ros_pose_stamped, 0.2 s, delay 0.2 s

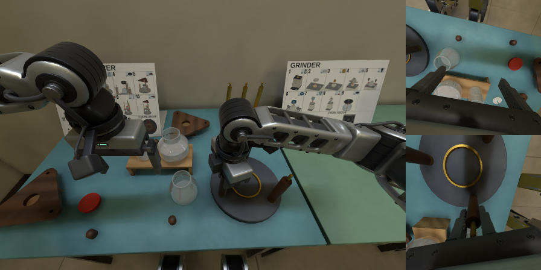R 319 -59 117, 0 0 -100, -95 -32 0, 24. L 301 160 204, 0 0 -100, 0 100 0, 110. Base. Head 0 46. Camera 121 0 495, 69 0 -72, 0 -100 0
right_pose: {position: {x: 0.3188, y: -0.0595, z: 0.1169}, orientation: {x: -0.814, y: 0.581, z: 0.001, w: 0.001}}
right_gripper: {position: 0.0240}
left_pose: {position: {x: 0.3013, y: 0.1604, z: 0.2042}, orientation: {x: -0.001, y: 1.000, z: 0.000, w: 0.000}}
left_gripper: {position: 0.1100}
base: {forward: 0.0000, left: 0.0000, turn_left: 0.000}
head: {pan: 0.000, tilt: 0.803}

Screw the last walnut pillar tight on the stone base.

right_pose: {position: {x: 0.3188, y: -0.0596, z: 0.1168}, orientation: {x: -0.812, y: 0.584, z: 0.000, w: 0.001}}
right_gripper: {position: 0.0380}
head: {pan: 0.000, tilt: 0.804}
